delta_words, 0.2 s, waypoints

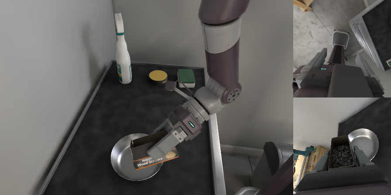R 12 426 283, -76 53 -38, -4 54 84, 71. L 345 241 125, 0 100 0, -58 0 81, 94. Camera 536, -1 68 74, 100 1 0

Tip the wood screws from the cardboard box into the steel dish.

R right 1 up 1 near 1 tipaway 0 close 4 L near 1 tipaway 0
